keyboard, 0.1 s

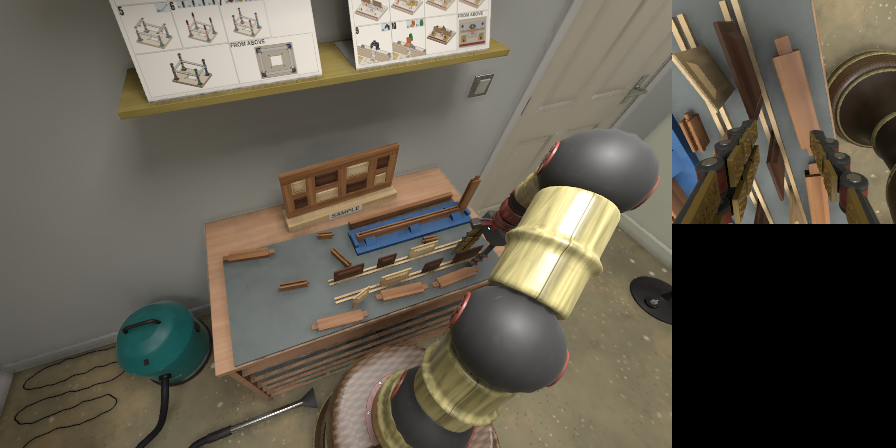R 435 809 500, -20 98 1, 11 3 -99, 50. Camera 949, 0 79 61, 100 0 0

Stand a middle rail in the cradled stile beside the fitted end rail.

> a3 f10 s6 q3 l2
